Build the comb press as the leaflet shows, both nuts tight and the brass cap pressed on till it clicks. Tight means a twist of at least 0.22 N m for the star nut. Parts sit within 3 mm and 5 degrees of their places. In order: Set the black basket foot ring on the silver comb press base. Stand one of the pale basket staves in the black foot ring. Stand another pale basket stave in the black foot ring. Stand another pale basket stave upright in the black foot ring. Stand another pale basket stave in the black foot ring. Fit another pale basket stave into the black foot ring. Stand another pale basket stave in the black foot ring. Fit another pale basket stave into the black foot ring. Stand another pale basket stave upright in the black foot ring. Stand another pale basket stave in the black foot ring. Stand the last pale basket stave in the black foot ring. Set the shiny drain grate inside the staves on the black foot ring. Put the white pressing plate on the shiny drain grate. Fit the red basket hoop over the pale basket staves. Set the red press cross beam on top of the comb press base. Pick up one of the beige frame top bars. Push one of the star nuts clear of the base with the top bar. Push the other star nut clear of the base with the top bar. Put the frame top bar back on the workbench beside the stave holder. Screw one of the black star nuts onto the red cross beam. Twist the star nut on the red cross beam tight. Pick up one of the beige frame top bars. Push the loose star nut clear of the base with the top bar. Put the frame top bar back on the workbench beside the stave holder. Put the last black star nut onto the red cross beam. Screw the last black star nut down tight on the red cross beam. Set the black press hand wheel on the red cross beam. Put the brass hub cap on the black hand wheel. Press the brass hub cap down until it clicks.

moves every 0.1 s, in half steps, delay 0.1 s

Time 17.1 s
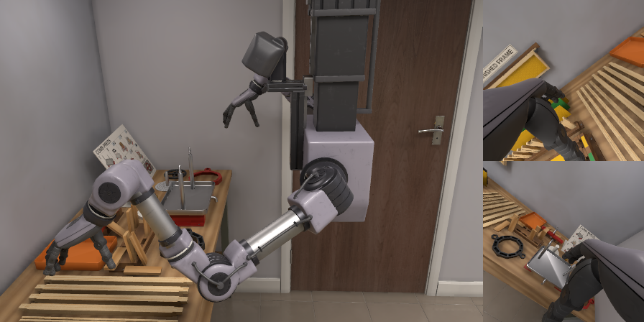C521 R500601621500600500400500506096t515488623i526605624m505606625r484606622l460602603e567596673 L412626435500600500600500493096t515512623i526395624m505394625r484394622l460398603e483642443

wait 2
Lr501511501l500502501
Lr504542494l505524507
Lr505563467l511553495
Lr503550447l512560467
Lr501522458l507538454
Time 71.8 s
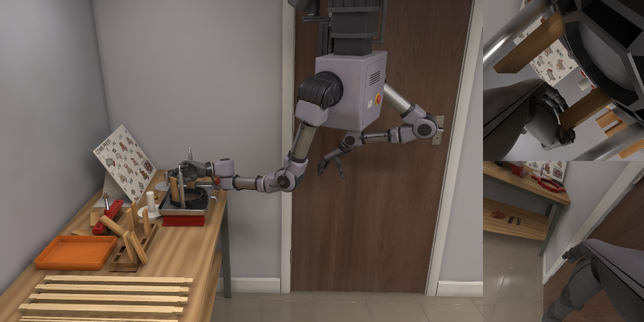C521 R607692704500599484416508554096t515488623i526605624m505606625r484606622l460602603e691618654 L430659624436501423577499436036t514480624i523430625m505430626r488457556l472460551e544649599

L491448498507498498500t501509500i501489500m500490500r500503506l500501504
L477432490515494496500i501492500m500492500r500502506l500501505
L466420482526492495500t500503500r500501505l500501504
L461416465532490494500r500500504l500501504
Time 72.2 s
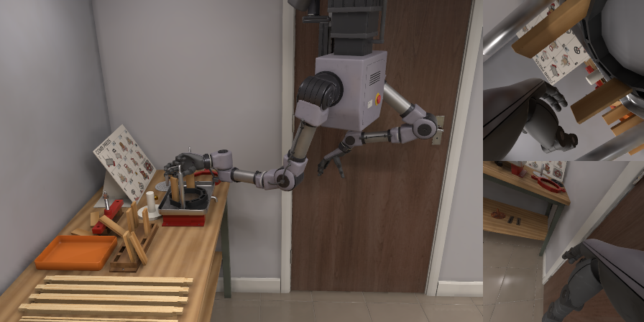C521 R607692704500599484416508554096t515488623i526605624m505606625r484606622l460602603e691618654 L428649623438506422578501438056t515489624i524419625m505419626r489460562l473461555e543648601

L466418449536488492500
L478428433539486495500
L492438421542484497500
L509452412542482497500
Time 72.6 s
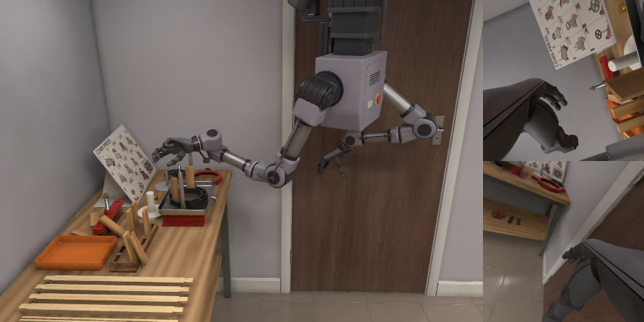C521 R607692704499599484416508554096t515488623i526605624m505606625r484606622l460602603e691618654 L421633613445530422583513446058t515490624i524417625m505417626r489460566l473462559e533645601

L522462408543480500500
L531468406543478503500
L532472404541478506500
L534472403538476506500
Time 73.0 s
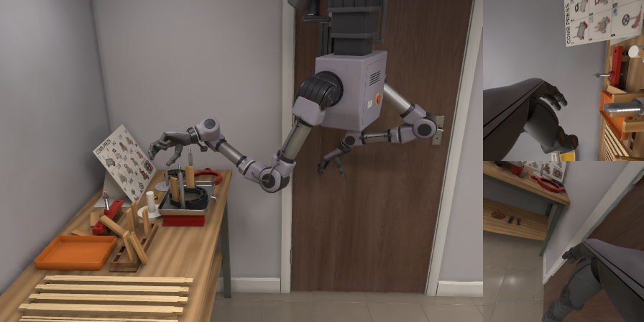C521 R607692704499599484416508554096t515488623i526605624m505606625r484606622l460602603e691618654 L425626595455554429590527464058t515490624i524417625m505417626r489460566l473462559e528645586

L532470404534476505500
L531466413532474501500
L529466422530472500500
L522472444522478497500
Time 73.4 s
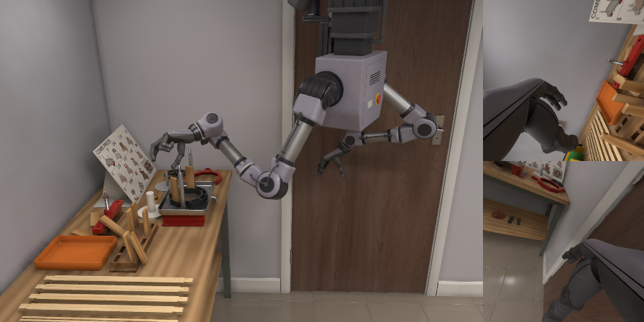C521 R607692704499599484416508554096t515488623i526605624m505606625r484606622l460602603e691618655 L432620575465570438593536488058t515490624i524417625m505417626r489460566l473462559e524639560

L515482464514484495500
L508492483506490495500
hold
hold
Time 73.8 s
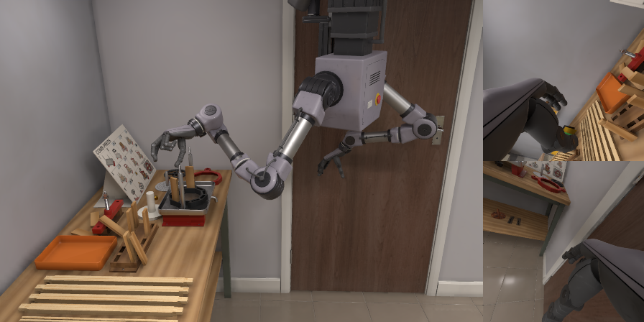C521 R607692704499599484416508554096t515488623i526605624m505606625r484606622l460602603e691618654 L436616567474578443594534504058t515490624i524417625m505417626r489460566l473462559e520631548

L500500500
hold
B503504495
B509512488
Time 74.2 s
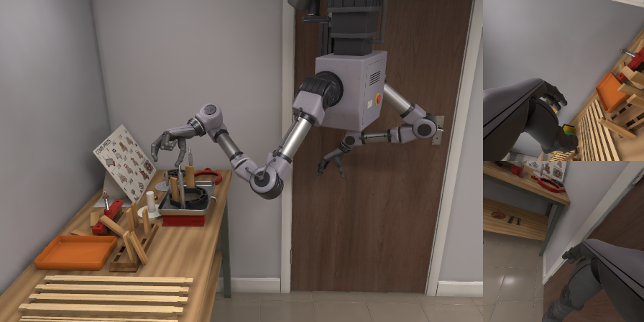C521 R607692704500599484416508554096t515488623i526605624m505606625r484606622l460602603e691618654 L436616567474578443594534504058t515490624i524417625m505417626r489460566l473462559e519631548

B517521478
B523529470
B529536461
B534542455
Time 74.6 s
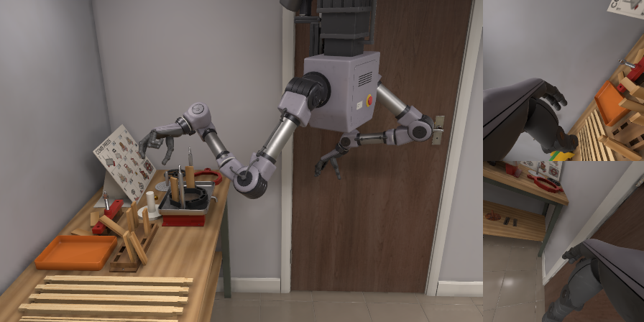C521 R601692700498599484420508559096t515488623i526605624m505606625r484606622l460602603e683618646 L421616575471578445594534498058t515490624i524417625m505417626r489460566l473462559e506631550

B539547449
B541550447
B545553442
B545553443
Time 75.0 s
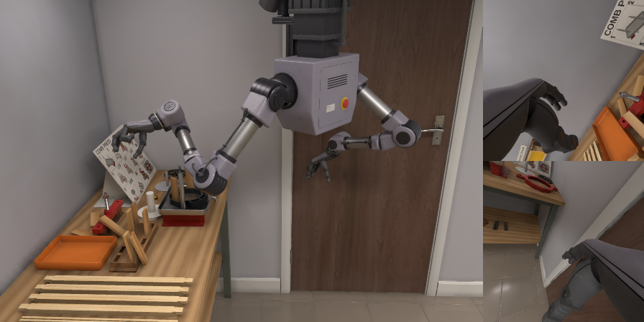C521 R589692693496599484428508569096t515488623i526605624m505606625r484606622l460602603e661618628 L394616593464578449593534486058t515490624i524417625m505417626r489460566l473462559e472631558

B544552443
B542550445
B539548448
B535543454
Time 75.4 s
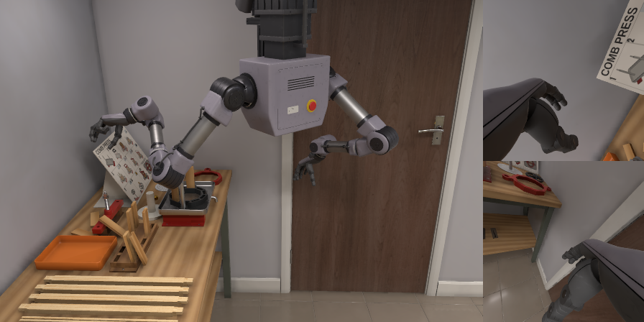C521 R570692687493599485443508581096t515488623i526605624m505606625r484606622l460602603e633618611 L360616625455578457589534469058t515490624i524417625m505417626r489460566l473462559e435631574

B531538459
B525531467
B519524475
B512515484
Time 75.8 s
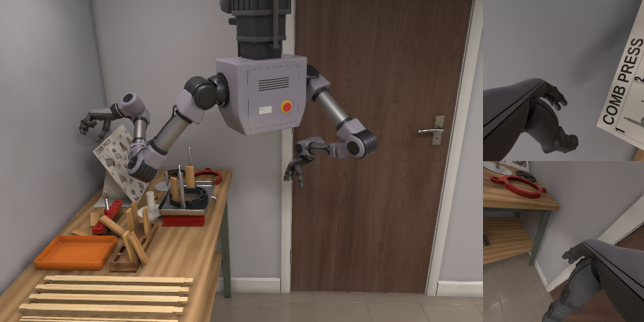C521 R559692685492599486451508587096t515488623i526605624m505606625r484606622l460602603e610618602 L344616645450578462585534460058t515490624i524417625m505417626r489460566l473462559e409631589

B505507492
hold
hold
hold
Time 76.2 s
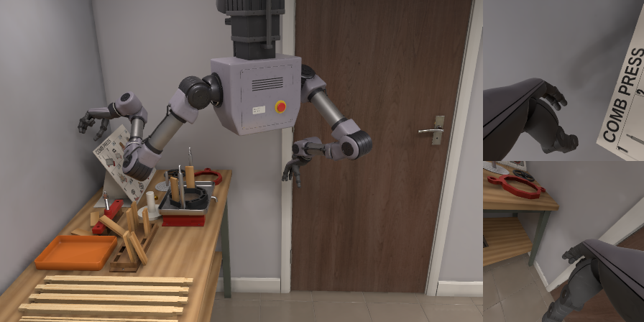C521 R557692684492599486454508588096t515488623i526605624m505606625r484606622l460602603e605618600 L340616651449578463584534457058t515490624i524417625m505417626r489460566l473462559e403631594

hold
hold
L497514490503494500500
L494532478506486499500
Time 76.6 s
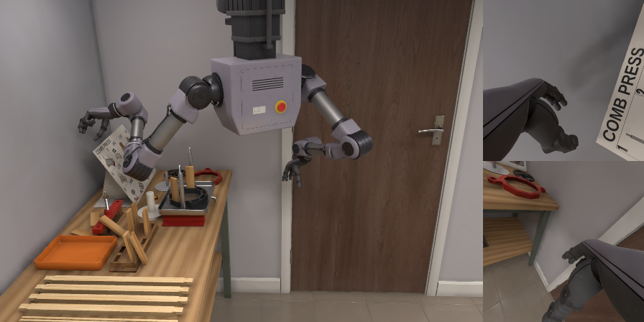C521 R557692684492599486454508588096t515488623i526605624m505606625r484606622l460602603e605618600 L340616651449578463584534457058t515490624i524417625m505417626r489460566l473462559e404631593

L490556460512476497500
L489576449519468494500
L488590443524464491500
L490596447527466488500
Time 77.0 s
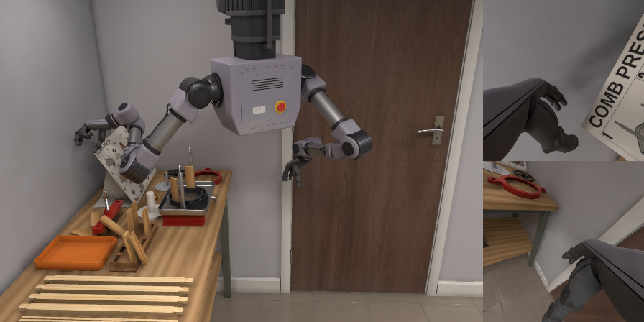C521 R557692684491599486454508588096t515488623i526605624m505606625r484606622l460602603e605618600 L338629642459583463591535478058t515490624i524417625m505417626r489460566l473462559e404629584

L493602452526470485500
L497606458528472483500
L502608464527474480500
L505606466527478480500
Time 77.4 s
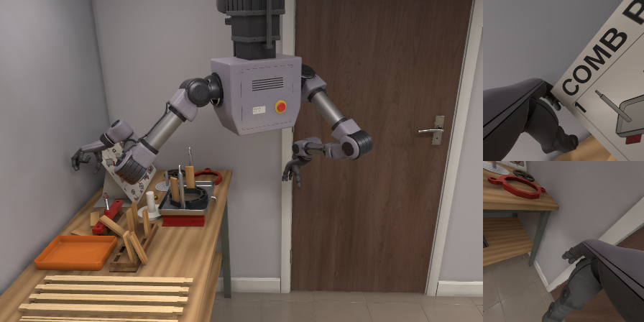C521 R557692684491599486454508588096t515488623i526605624m505606625r484606622l460602603e605618600 L338652633476593473596526504058t515490624i524417625m505417626r489460566l473462559e404624572

L507604468526480482500
L510606467523480482500
L513604472523480482500
L514598475522480484500
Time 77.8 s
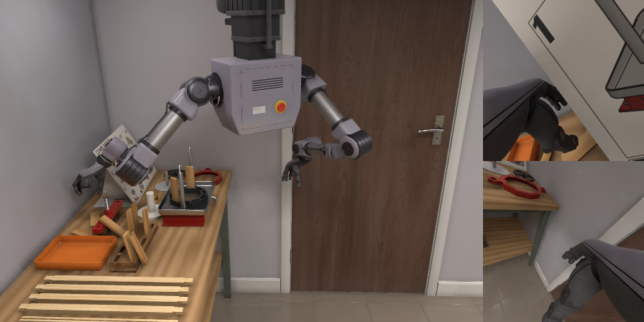C521 R557692684492599486454508588096t515488623i526605624m505606625r484606622l460602603e605618600 L340674627492599488597511523058t515490624i524417625m505417626r489460566l473462559e406623565

L508574479517484488500
L505552486512490491500
L502526494507496498500
L501508498503498500500
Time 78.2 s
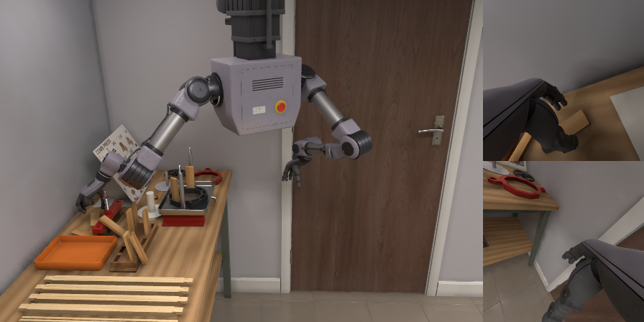C521 R557692684492599486454508588096t515488623i526605624m505606625r484606622l460602603e605618600 L342689623501600499594500533058t515490624i524417625m505417626r489460566l473462559e410625564

hold
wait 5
L502500501
hold
hold
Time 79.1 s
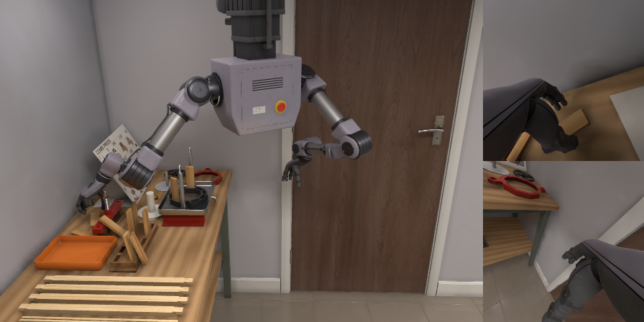C521 R557692685492599486454508588096t515488623i526605624m505606625r484606622l460602603e605618600 L342689623501600499594500533058t515490624i524417625m505417626r489460566l473462559e411626564

hold
L500502500t500497501i500501500m500501500
L500506500t500493500i500503500m500503499r500500499
L498510499t500498500i500501500m500502500r500500501
L498512499t500498500i500502500m500502500r500499500
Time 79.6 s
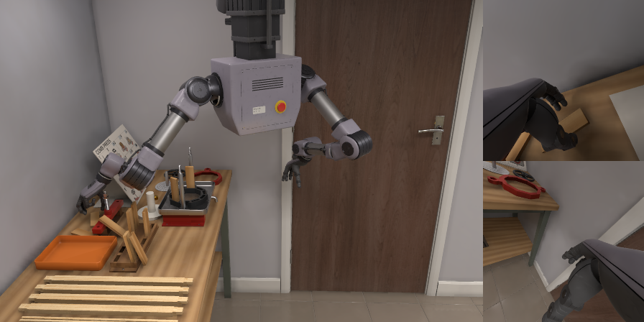C521 R557692685492599486454508588096t515488623i526605624m505606625r484606622l460602603e605618600 L342690623501600499594499533052t515486624i524419625m505419625r489460565l473462559e411626564

L500514500t500502500i500501500m500500501r500500501
L501496498i500501500
hold
Li500499500m500500499
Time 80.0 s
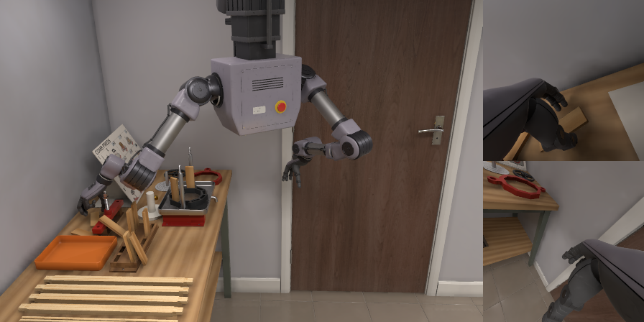C521 R557692685492599486454508588096t515488623i526605624m505606625r484606622l460602603e605618600 L342690623501600500594500533053t515487624i524420625m505419626r489460566l473462559e412627564

hold
hold
hold
L500496500
L502492501
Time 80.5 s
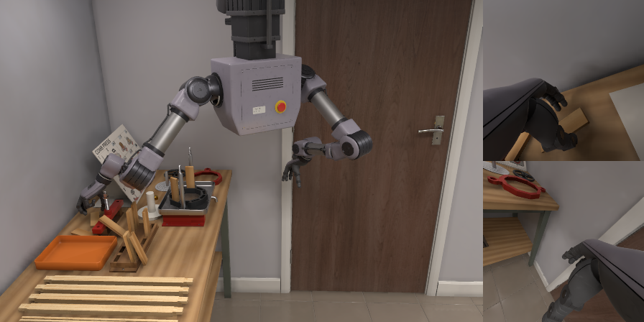C521 R557692684492599486454508588096t515488623i526605624m505606625r484606622l460602603e605618600 L342690623501600499594500533053t515487624i524419625m505419625r489460567l473462559e412626564

hold
hold
hold
L500502500
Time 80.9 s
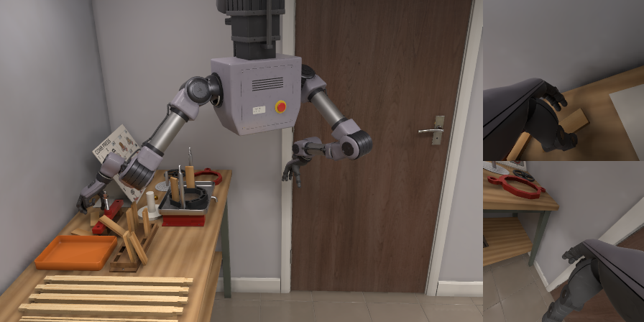C521 R557692685492599486454508588096t515488623i526605624m505606625r484606622l460602603e605618600 L343689623501600499594500533053t515487624i524419625m505419625r489460567l473462559e411626564

L498506499
L498510499
L500512500
L500512500
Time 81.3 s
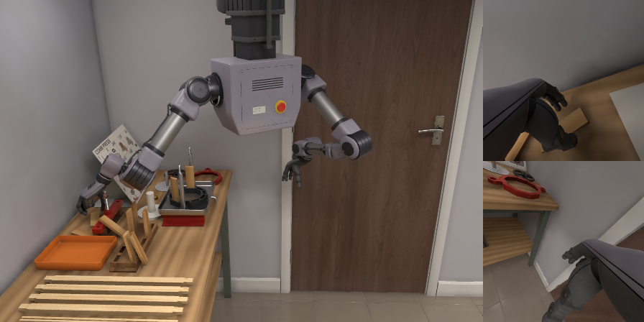C521 R557692684492599486454508588096t515488623i526605624m505606625r484606622l460602603e605618600 L342691623501600499594499533053t515487624i524419625m505419625r489460567l473462559e412627564

L500512500
L500512500
L500500500
hold
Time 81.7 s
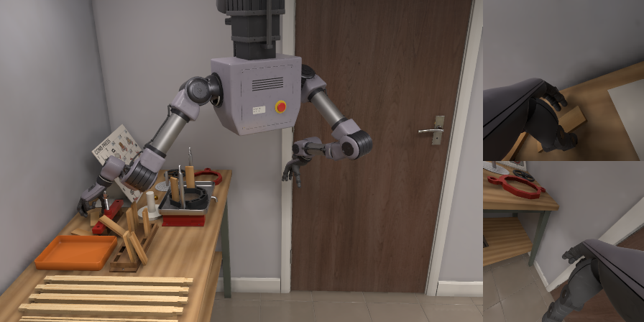C521 R557692685492599486454508588096t515488623i526605624m505606625r484606622l460602603e605618600 L342693623501600500594499533053t515487624i524419625m505419625r489460567l473462559e413628565

hold
hold
hold
hold
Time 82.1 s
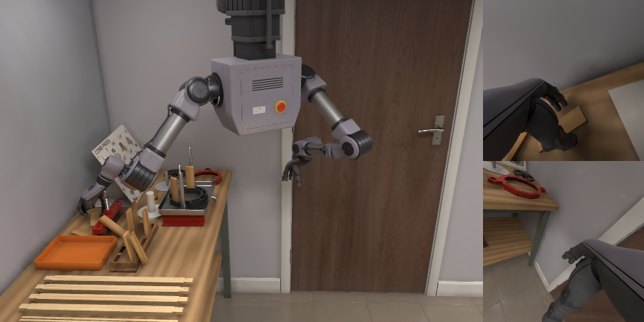C521 R557692685492599486454508588096t515488623i526605624m505606625r484606622l460602603e605618600 L342692623501600499594500533053t515487624i524419625m505419625r489460567l473462559e413628565

hold
L500502500
L500508500
L500512500
L498512499
L500498500
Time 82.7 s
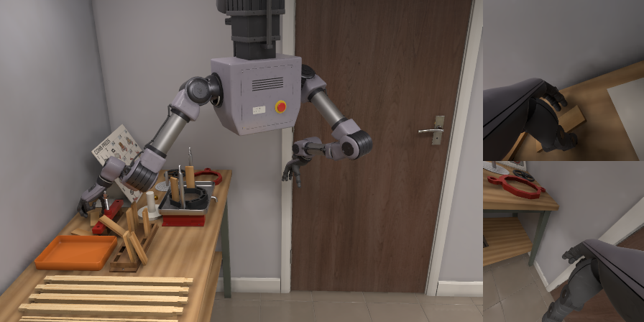C521 R557692685492599486454508588096t515488623i526605624m505606625r484606622l460602603e605618600 L342693623501600500594499533053t515487624i524419625m505419625r489460567l473462559e413629565

hold
hold
hold
hold
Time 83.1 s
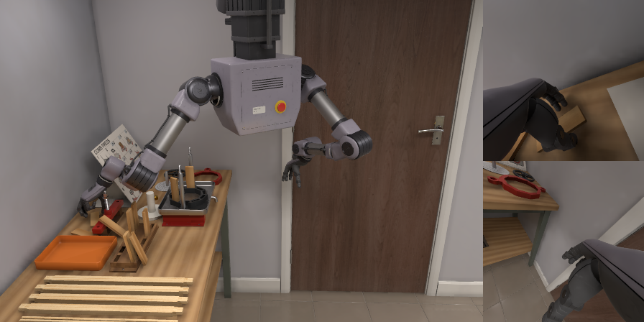C521 R557692685492599486454508588096t515488623i526605624m505606625r484606622l460602603e605618600 L342693623501600500594499533053t515487624i524419625m505419625r489460567l473462559e413629566

hold
L501484498
L501472498
L498476499
L500492500
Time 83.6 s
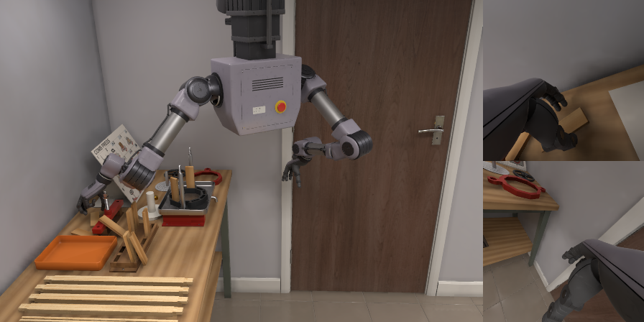C521 R557692684491599486454508588096t515488623i526605624m505606625r484606622l460602603e605618600 L342689623500600499594500533053t515487624i524419625m505419625r489460567l473462559e412626564

hold
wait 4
L498500499
hold
hold
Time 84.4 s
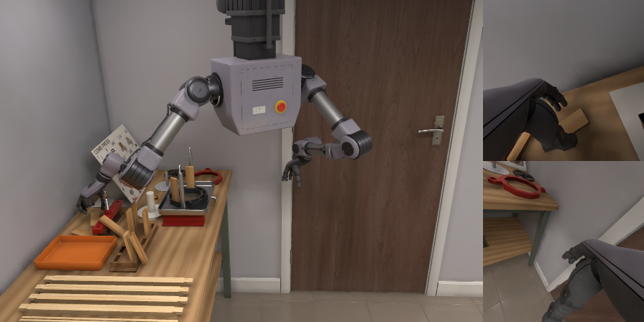C521 R557692685492599486454508588096t515488623i526605624m505606625r484606622l460602603e605618600 L342689623501600499594500533053t515487624i524419625m505419625r489460567l473462559e411625563

hold
L500484503496500505500t500503500i500498500m500497500
L501466506493502510500
L503440510489502514500t500502500
L504418511484502518500
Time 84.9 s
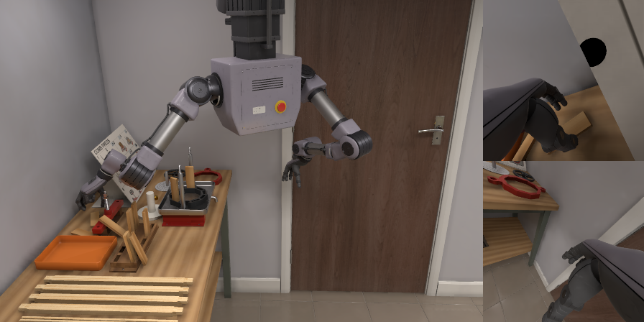C521 R557692685492599486454508588096t515488623i526605624m505606625r484606622l460602603e605618600 L342684624496600496594505533057t515489624i524417625m505417625r489460567l473462559e411625563

L506404512483504522500
L506398512484504525500
L507398508484502525500
L507398508485502524500
